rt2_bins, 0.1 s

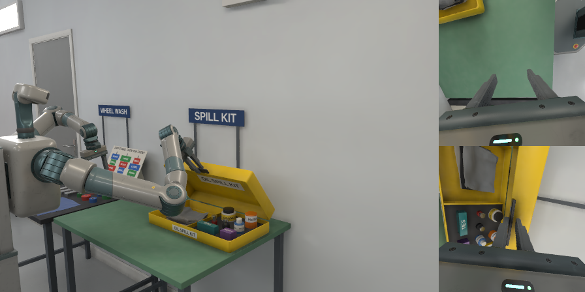R 696 -340 310, 70 0 -72, 72 0 70, 18. L 458 165 232, 17 0 -98, -98 -1 -17, 79. Base. Camera -503 -1559 697, 73 66 -16, 67 -74 -1

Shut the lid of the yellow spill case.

0 124 128 125 128 126 128 219 128 128 128 128 128 128 98 128 128 128
